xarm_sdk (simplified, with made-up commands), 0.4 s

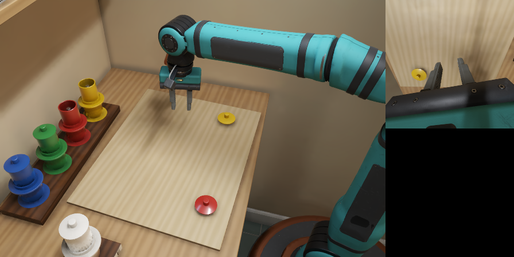R 595 28 121, 0 1 -100, 87 50 0, 35. Camera 125 653 768, 41 -60 -69, -83 -56 0
arm.set_servo_cartesian([595.1, 27.7, 121.4, 179.8, -0.4, 120.0])
arm.set_gripper_position(267)

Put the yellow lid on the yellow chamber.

arm.set_servo_cartesian([532.3, -66.9, 91.1, 180.1, 0.0, 120.1])
